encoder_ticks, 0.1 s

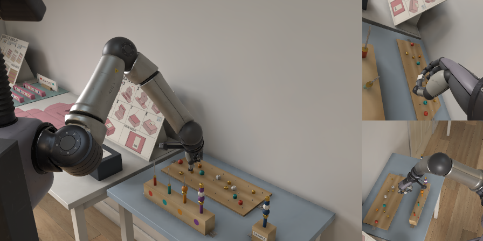R joints 132 5 -46 119 -68 48 50, 415 -380 115, 0 0 -100, 100 -3 0, 7, tips 14 24 91, 15 51 92, 5 37 60, -8 34 53. Torso joints 787. Base. Camera -625 -527 764, 90 16 -41, 17 -99 -1
3549,2109,1529,3399,1274,2595,2622,7,14,24,91,15,51,92,5,37,60,-8,34,53,787,0,0,2048

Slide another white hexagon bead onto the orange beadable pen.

3654,2055,1450,3567,1277,2597,2620,5,14,25,90,15,49,91,5,37,60,-8,34,53,787,0,0,2048
